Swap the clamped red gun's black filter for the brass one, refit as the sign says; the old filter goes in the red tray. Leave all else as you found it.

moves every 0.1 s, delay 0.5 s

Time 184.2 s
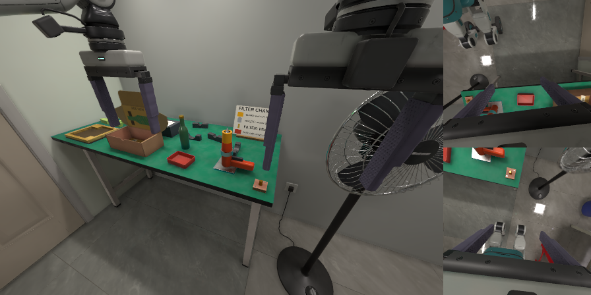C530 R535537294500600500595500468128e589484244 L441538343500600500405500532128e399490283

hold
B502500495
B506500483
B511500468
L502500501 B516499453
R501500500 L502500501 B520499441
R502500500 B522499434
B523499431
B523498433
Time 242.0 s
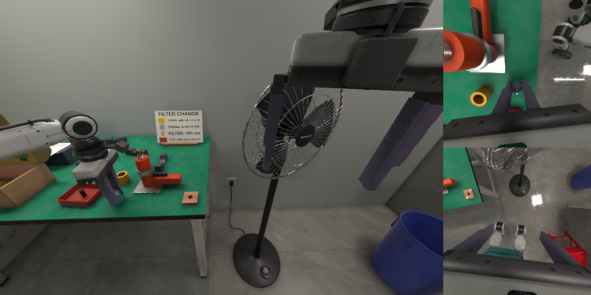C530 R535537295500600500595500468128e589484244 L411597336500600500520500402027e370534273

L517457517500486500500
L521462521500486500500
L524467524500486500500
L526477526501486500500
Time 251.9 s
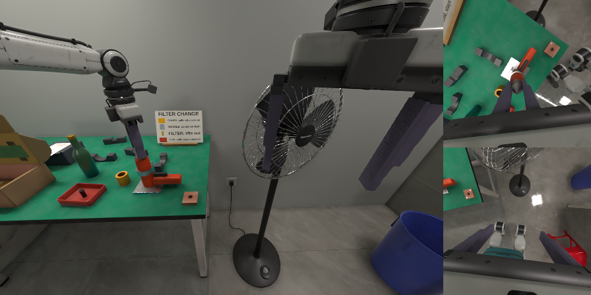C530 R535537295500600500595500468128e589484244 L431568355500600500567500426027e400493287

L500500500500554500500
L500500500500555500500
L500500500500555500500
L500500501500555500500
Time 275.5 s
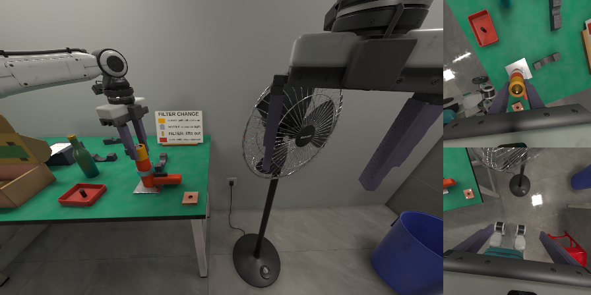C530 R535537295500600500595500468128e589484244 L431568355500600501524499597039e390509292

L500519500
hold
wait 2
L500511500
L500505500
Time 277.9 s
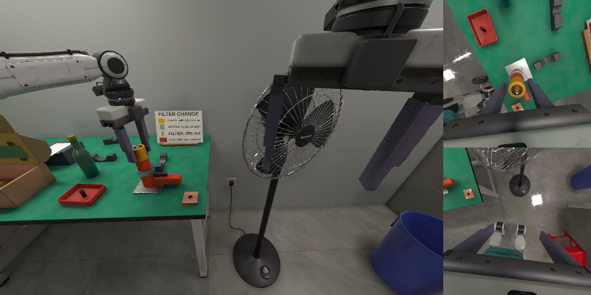C530 R535537295500600500595500468128e589484244 L431569355500600500524500597060e390509292

L501471500
L500485500
hold
L500500500
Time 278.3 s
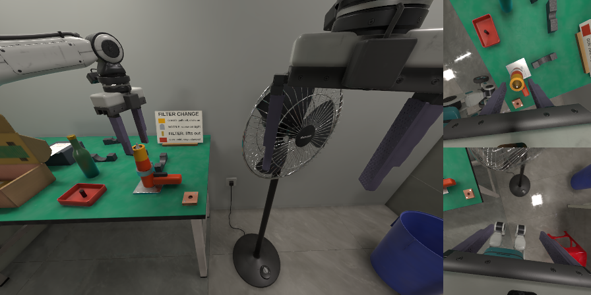C530 R535537295500600500595500468128e589484244 L431555355500600500524500597060e394504292

hold
hold
hold
hold
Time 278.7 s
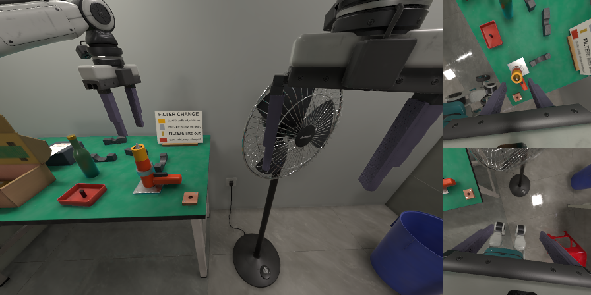C530 R535538295500600500595500468128e589484244 L431545355500600500524500597060e397501292

hold
hold
hold
hold
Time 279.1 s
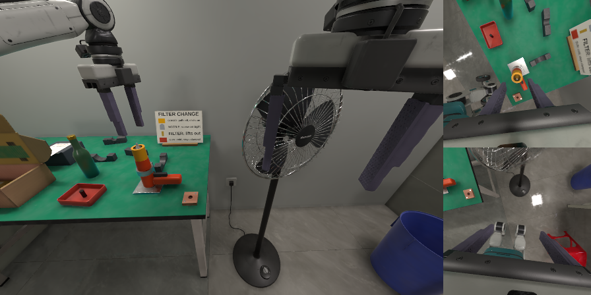C530 R535538295500600500595500468128e589484244 L431545355500600500524500597060e397501292

hold
hold
hold
hold
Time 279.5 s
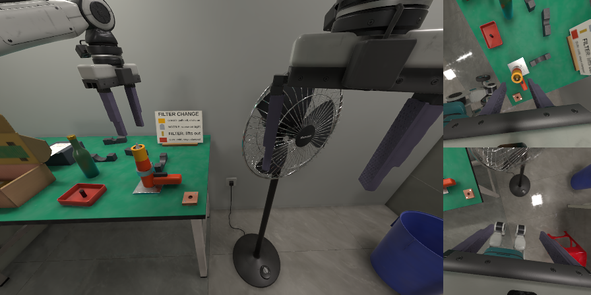C530 R535538295500600500595500468128e589484244 L431545355500600500524500597060e397501292

done
